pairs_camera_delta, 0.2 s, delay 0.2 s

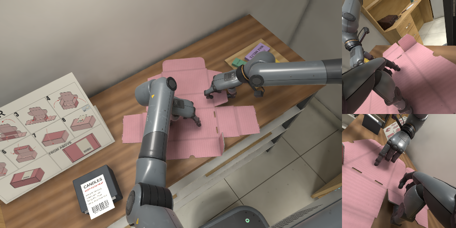R 188 -68 977, -4 46 89, -99 -10 1, 28, tips 17 16 108, 27 77 109, 6 44 75, -13 40 67. L 52 32 938, 8 47 88, -99 9 5, 68, tips 17 13 122, 28 -100 125, 6 -44 75, -13 -40 67. Base. Camera 858, -7 -47 -88

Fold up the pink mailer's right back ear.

R: position x=-27 y=-13 z=-23 rotation rx=-0.2 ry=+0.1 rz=+0.0 grip=-1 thumb thumb_x=+0 thumb_y=+0 thumb_z=-1 index index_x=+0 index_y=+0 index_z=+0 middle middle_x=+0 middle_y=+0 middle_z=+0 ring ring_x=+0 ring_y=+0 ring_z=+0 | L: position x=-2 y=+7 z=+11 rotation rx=-0.2 ry=-2.0 rz=+0.8 grip=-14 thumb thumb_x=+0 thumb_y=+1 thumb_z=-1 index index_x=-1 index_y=+10 index_z=+2 middle middle_x=+0 middle_y=+0 middle_z=+0 ring ring_x=+0 ring_y=+0 ring_z=+1 | base forward=+0 left=+0 turn_left=+0.0
